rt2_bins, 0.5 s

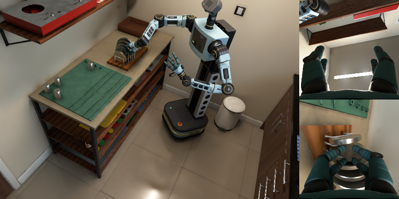R 641 -257 1006, 49 -51 -70, 49 -51 71, 13, tips 19 -14 131, 19 15 131, -19 14 131, -19 -14 131. L 429 133 1167, 51 -58 64, 63 76 18, 112, tips 19 66 131, 19 -66 131, -19 -66 131, -19 66 131. Base. Camera 1136 1332 2128, -31 -63 -72, -93 35 10

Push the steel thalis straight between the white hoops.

0 125 126 128 128 128 128 225 128 128 128 128 128 128 128 128 128 128 128 128 128 128 128 128 128 128 0 128 128 128 128 128 128 128 128 128 128 128 128 128 128 128
